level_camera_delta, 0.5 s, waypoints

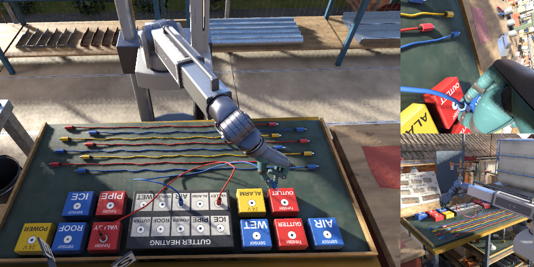R 211 733 426, 8 88 -47, 96 6 27, 0, tips 10 37 122, 17 59 122, 7 32 70, -8 28 63, -17 31 56. Base. Camera 849, 0 77 64, 100 0 0

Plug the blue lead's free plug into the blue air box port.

R470480470528556503500t509532483i504471486m500500501r500500499l501500501 B500500500
